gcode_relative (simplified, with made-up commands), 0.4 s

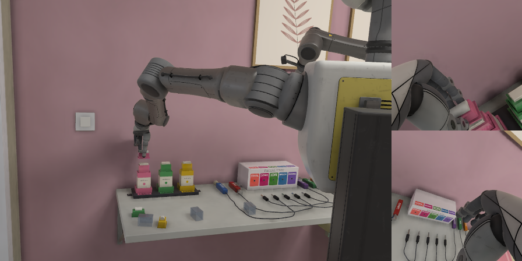R 611 93 455, 0 0 -100, 100 0 0, 104, tips 9 -10 133, 25 112 135, 7 113 135, -11 113 131. L 694 717 191, -1 0 -100, -91 -41 1, 18, tips 15 -31 134, 25 -64 136, 5 -66 135, -11 -47 60. Camera -765 304 563, 98 12 -17, 13 -99 5

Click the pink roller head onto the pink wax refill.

T1 G91 G1 X0.4 Y0.0 Z-0.2
T2 G91 G1 X-0.8 Y-1.1 Z0.0 A0.0 B0.0 C0.0 S2.6
T2 M100 (thumb) -1.0 0.0 -0.5
